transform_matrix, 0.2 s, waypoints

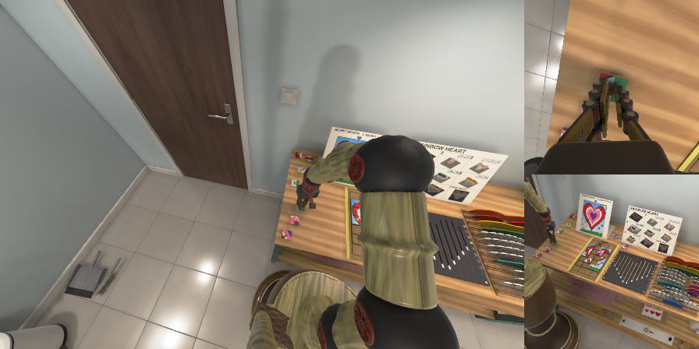R 479 165 42, 0 0 -100, 48 -88 0, 8. Base. Camera 45 221 904, 52 20 -83, 36 -93 0
matrix: 0.880 0.476 -0.003 0.479 0.476 -0.880 -0.003 0.165 -0.004 0.001 -1.000 0.042; gripper: 0.008
base: 0.000 0.000 0.000

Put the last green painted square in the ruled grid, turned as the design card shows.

matrix: 0.995 0.095 -0.010 0.466 0.095 -0.995 0.002 0.068 -0.009 -0.003 -1.000 0.067; gripper: 0.000
